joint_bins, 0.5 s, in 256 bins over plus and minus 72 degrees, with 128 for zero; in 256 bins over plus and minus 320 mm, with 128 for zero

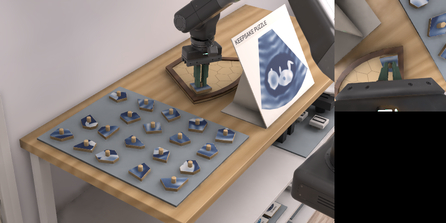R joints 4 55 76 0 49 24, 617 -101 43, 0 0 -100, 46 89 0, 10. Torso joints 456. Base. Camera -273 1090 874, 55 -64 -53, -76 -65 1

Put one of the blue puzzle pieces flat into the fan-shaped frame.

127 129 129 128 126 129 0 128 128 128 128
